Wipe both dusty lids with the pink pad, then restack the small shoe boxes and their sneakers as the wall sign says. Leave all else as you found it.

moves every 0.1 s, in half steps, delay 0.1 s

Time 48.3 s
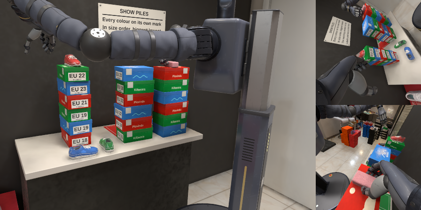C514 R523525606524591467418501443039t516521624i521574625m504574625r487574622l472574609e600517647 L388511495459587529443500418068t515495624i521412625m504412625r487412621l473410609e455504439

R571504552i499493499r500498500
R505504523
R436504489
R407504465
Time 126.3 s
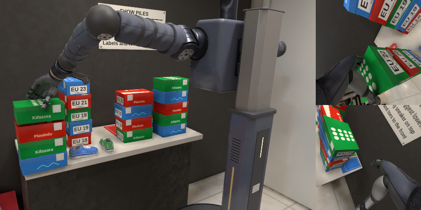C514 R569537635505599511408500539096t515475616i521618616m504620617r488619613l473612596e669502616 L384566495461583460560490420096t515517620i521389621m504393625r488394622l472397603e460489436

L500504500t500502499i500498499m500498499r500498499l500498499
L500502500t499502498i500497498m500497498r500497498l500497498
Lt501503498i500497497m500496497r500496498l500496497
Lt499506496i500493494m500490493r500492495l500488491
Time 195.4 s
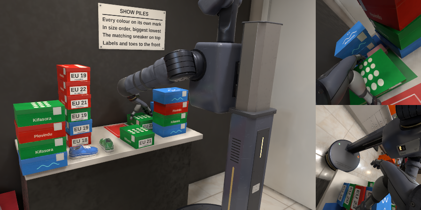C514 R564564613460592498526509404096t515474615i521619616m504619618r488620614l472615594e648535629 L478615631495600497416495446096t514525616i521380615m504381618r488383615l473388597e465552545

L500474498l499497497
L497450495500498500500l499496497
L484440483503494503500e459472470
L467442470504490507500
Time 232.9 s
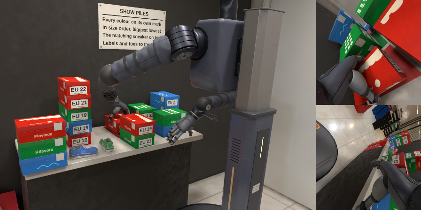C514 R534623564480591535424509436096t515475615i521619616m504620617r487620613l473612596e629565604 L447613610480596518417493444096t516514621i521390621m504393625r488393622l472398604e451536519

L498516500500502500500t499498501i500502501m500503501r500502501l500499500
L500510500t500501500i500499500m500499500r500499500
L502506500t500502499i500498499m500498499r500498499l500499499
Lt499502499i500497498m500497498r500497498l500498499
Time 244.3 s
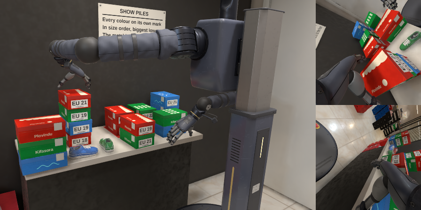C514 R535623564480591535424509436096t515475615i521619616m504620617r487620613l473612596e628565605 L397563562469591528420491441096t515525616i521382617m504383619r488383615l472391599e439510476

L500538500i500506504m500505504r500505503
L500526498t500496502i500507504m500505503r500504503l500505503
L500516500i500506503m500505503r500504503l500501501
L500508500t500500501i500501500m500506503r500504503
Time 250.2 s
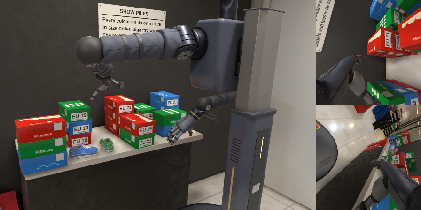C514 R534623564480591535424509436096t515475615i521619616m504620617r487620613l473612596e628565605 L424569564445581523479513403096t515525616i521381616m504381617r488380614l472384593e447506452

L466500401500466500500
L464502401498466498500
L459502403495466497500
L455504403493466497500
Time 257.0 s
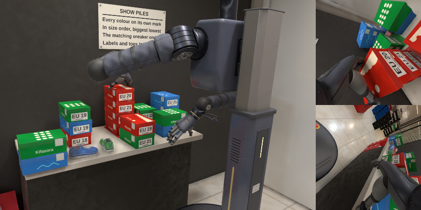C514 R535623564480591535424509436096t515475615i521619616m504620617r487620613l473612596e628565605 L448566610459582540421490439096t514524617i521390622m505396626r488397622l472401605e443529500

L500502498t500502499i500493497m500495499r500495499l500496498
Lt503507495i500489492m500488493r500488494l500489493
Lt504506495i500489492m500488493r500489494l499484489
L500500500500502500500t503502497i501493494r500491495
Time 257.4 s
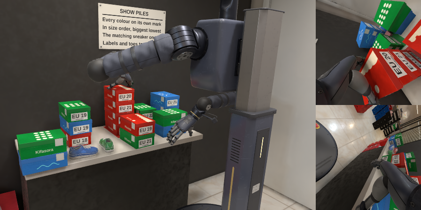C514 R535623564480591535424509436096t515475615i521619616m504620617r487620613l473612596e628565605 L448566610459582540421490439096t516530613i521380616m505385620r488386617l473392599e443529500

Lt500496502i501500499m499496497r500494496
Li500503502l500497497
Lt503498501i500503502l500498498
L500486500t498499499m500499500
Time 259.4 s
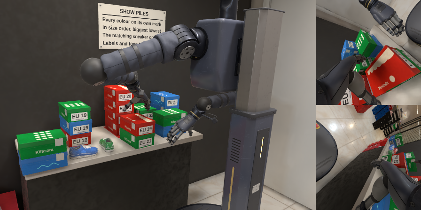C514 R535623564480591535424509436096t515475615i521619616m504620617r487620613l473612596e628565605 L476589567467590528421491439096t515525615i521381616m504380617r488380613l472385594e445527468

L504508491497500497500
hold
hold
L500502500
L500522502
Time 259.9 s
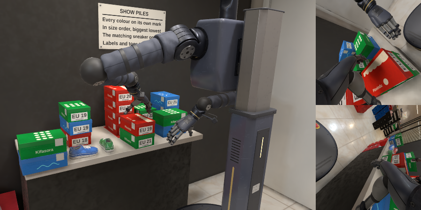C514 R535623564480591535424509436096t515475615i521619616m504620617r487620613l473612596e628565605 L476589567468591527421491439096t515525615i521381616m504380617r488380613l472385594e445527468

L502542502t500498501i500505503m500504503r500503503l499504503
L502544500t500495503i500506504m500505504r500504503l499505504
L500538500m500505504r500504503l499505504
L500526500i500505503m500506503r499505503l500508505
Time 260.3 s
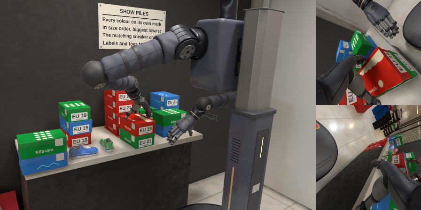C514 R534623564480591535424509436096t515475615i521619616m504620617r487620613l473612596e628565605 L476597567468591527421491439096t515522617i521386619m504384620r488383616l472391599e446531469

L500516500t500498501i500502501m500506503r499505503l500507504
L500510500t500500501i500501500m500506503r500505503
Lt501502499m500505503r500505503l500505503
Lm500505502r500505503l499506503
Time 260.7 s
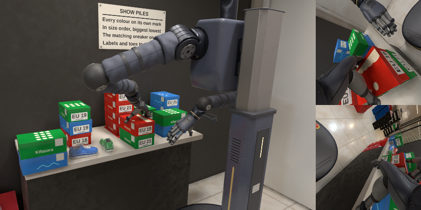C514 R535623564480591535424509436096t515475615i521619616m504620617r487620613l473612596e628565605 L476600567468591527421491439096t514522618i521387620m504391624r487389619l473402606e447531469

Lt501500499i500499500m500501500r500504502l499502501
Lt500488505i500502501m500501500l499492496
Lt500481506i500506502m500503500
L500498498t500477507i500510504m500505501r500503501
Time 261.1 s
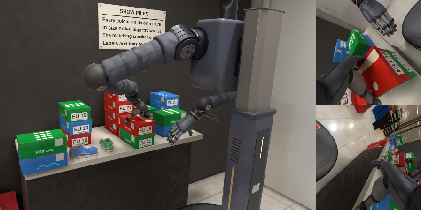C514 R535623564480591535424509436096t515475615i521619616m504620617r487620613l473612596e628565605 L476601567468591527421491439096t514518620i521387620m504392625r487392621l472399604e447531469

L500492500t501481505i500509503m500507501r500505501
L502480502t501485503i500510503m500509501r500507502
L504458501t500486503
L504436501t497486503
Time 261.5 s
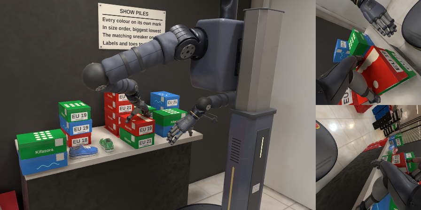C514 R534623564480591535424509436096t515475615i521619616m504620617r487620613l473612596e628565605 L476598567468591527421490439096t517514621i521389620m504391624r487392621l472397603e446530469

L504414501
L506400501500498500500t495487502i500507503m501509501r501507502
L506396501
L505398503
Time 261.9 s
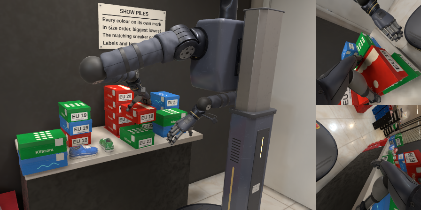C514 R534623564480591535424509436096t515475615i521619616m504620617r487620613l473612596e628565605 L477578567468591527422491438096t516515621i521389620m504391624r488392621l472396603e444522468

L502398508e486466513
L497398513t495488502i500509503
L489404523
L479414535500502498500
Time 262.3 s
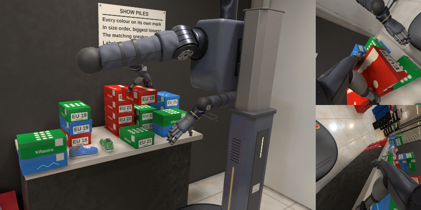C514 R534623564480591535424509436096t515475615i521619616m504620617r487620613l473612596e628565605 L477555569468591527422491438096t516514621i521389620m504391624r488392621l472396603e441516472

L466432550
L452454563500504500500
L442478574500504502500t496489502i501508503m500510502r500508502
L437494579500504502500
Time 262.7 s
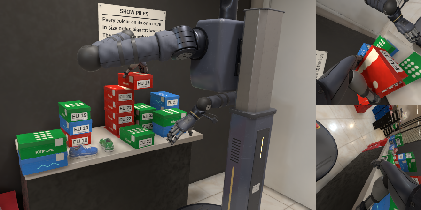C514 R534623564480591535424509436096t515475615i521619616m504620617r487620613l473612596e628565605 L468542581469591528420491441096t515514621i521389620m505391624r488392621l472396603e439517486

L438502581500504500500
L440506582
L443508580
L448512574e508498566
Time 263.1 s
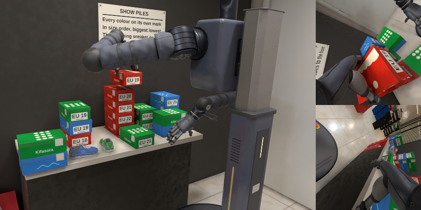C514 R534623564480591535424509436096t515475615i521619616m504620617r487620613l473612596e628565605 L453544602470591528419491442096t515515621i522389620m504391625r488392621l472396603e440519502

L463518555
L478522531
L490514512
hold
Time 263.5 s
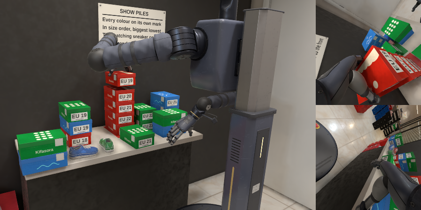C514 R534623564480591535424509436096t515475615i521619616m504620617r487620613l473612596e628565605 L447548610470591528419491442096t515515621i522390620m504391625r488392621l472396603e441520509

hold
hold
L498508498500502502500
L495518497t497492501i500506502m500508501r500507502
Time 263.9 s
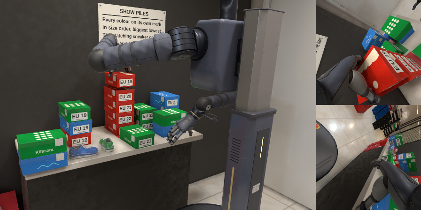C514 R534623564480591535424509436096t515475615i521619616m504620617r487620613l473612596e628565605 L447548610470591528419491442096t515515621i522390620m504391625r488392621l472396603e441520509

L497518497t499497501i500502501m500503501r500502501
L500510498t500501500i500499500m500499500r500499500
L502504500t500502499i500498499m500498499r500498499l500498499
L502502500t500502498i500497498m500497498r500497498l500497498
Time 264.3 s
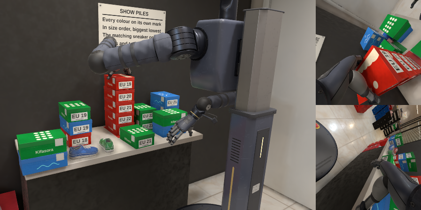C514 R534623564480591535424509436096t515475615i521619616m504620617r487620613l473612596e628565605 L446551610469591529419490443096t515518620i522387619m504390624r488391621l472396603e442521508

Lt499503498i500497497m500496497r500497498l500496497
Lt500507496i500491494m500491494r500494495l501491493
Lt499506497r500493495
Lt498503498i499496499r500493495
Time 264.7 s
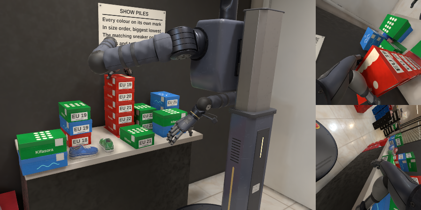C514 R535623564480591535424509436096t515475615i521619616m504620617r487620613l473612596e628565605 L447551610469591529418490443096t515524617i522379614m504382619r488384616l473390598e442521508

R498498498 L500496498t500501499i499502502m500499499
R486486491 L498476498l499497497
R470470484500502502500 L495454495500498500500
R448454478501504504500 L485444479502492500500i500501501l499497497
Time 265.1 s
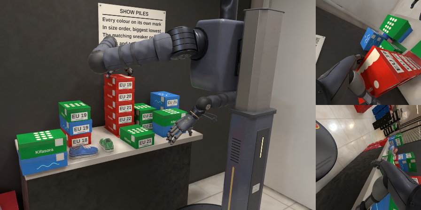C514 R532620563480591535424508436096t515475615i521619616m504620617r487620613l473612596e625566604 L446548609469591529419490443096t515525616i521381616m504381618r488380614l473389597e441519508

R431444476501506504500 L473442459504484499500
R420444480501506504500 L456454438506476501500l499495496
R414448492 L444472422508470500500l499497497
R411458503498502502500 L438492419507468503500l499496497
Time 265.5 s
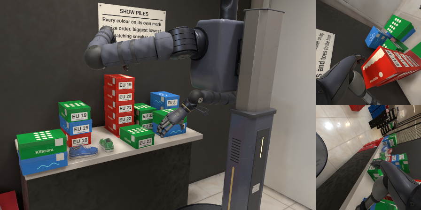C514 R514607559479591537421506439096t515475615i521619616m504620617r487620613l473612596e608570601 L437536596464589527430493429096t515525616i521381616m504381618r488380614l473385595e439516494

R406466512498504502500 L436504422505466503500e501482408
R406476520 L437516426503466503500
R405486524500504500500 L433524426501468506500
R405502524500506498500 L432532431501470504500
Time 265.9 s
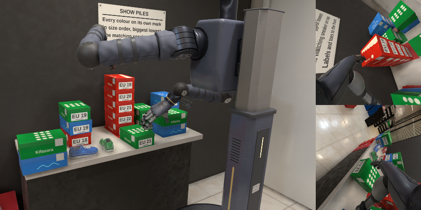C514 R496602562479591537420506441096t515475615i521619616m504620617r487620613l473612596e589567600 L424538581456588520448494415096t515525616i521381616m504381618r488380614l472384593e440513474

R409510524502506498500 L432538433499470504500
R428514517502504498500 L436542432497470505500
R451514510502504498500e454478494 L441544433499470504500
R477510505e472482502 L444546430499470504500
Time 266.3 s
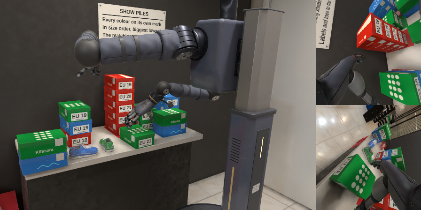C514 R477605566484591538417509445096t515475615i521619616m504620617r487620613l473612596e575562597 L407549563450586507473492404096t515525616i521381616m504381618r488380614l472384593e443509461

L450548427497468503500
R502500500500500500500 L455550424497468503500
R502500500 L459550423498470502500
L462550420498470502500
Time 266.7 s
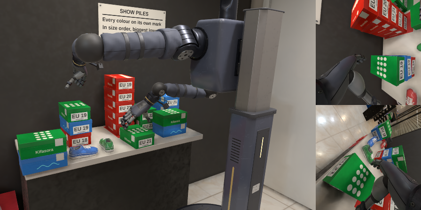C514 R476605567485591539417509445096t515475615i521619616m504620617r487620613l473612596e574561597 L398558548448585495494490401096t515525616i521381616m504381618r488380614l472384593e447505452

L464552418498468502500
L470550416498468502500
L474550416498468502500
L478548415498470502500
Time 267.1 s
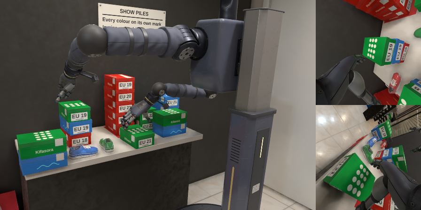C514 R476605567485591539417509445096t515475615i521619616m504620617r487620613l473612596e574561597 L390570529450584481518489402096t515525616i521381616m504381618r488380614l472384593e451499446

L479548412500470502500
L481548412500468502500
L484544415500470502500
L490536433500476502500
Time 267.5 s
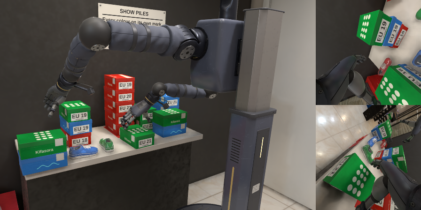C514 R476605567485591539417509445096t515475615i521619616m504620617r487620613l473612596e574561597 L386581509454584470541489409096t515525616i521381616m504381618r488380614l472384593e453495443

L494524452498482502500
L499512476
L500504492500498500500
hold
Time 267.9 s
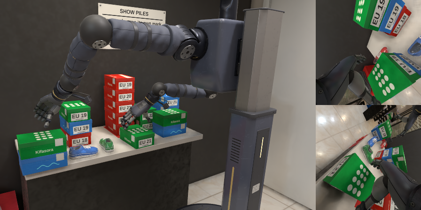C514 R476605567485591539417509445096t515475615i521619616m504620617r487620613l473612596e574561597 L384585499457583465550490414096t515525616i521381616m504381618r488380614l472384593e454494442

hold
R500522500e499496504 L500498502
R500544500t500502502i500496503m500496503r500497503l499492506e497494507
R502546502t500505503i500495503m500495503r500496503l499489508e499498504
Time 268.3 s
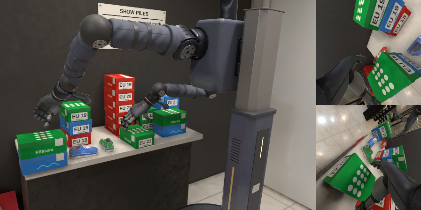C514 R476610567485591539417509445096t515475616i521618617m504619618r487619614l473611598e574561598 L385585499457583465550490414096t515525616i521381616m504381618r488380614l472384593e454494442

R502536500i500494504m500495504r500495503e498496502
R500526500t500504502i500494503m500495503r500494503e495492505
R500518502t500503501i500501500m500495503r500495503e495492505
Rt500501501i500501499m500494503r500496503l500498501e499498504
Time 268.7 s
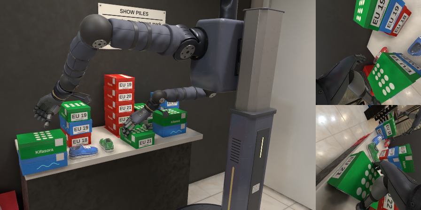C514 R476616566484591539417509445096t515479618i521613620m504613622r487613618l472602604e573559598 L385585499457583465550490414096t515525616i521381616m504381618r488380614l472384593e454494442

Rt501498499m500495503r500496503
R500502500m500495502r500495502l500501500
Rt500504501i500498501m499500500l500504498
Rt500514505i500495502m500499499r500498501
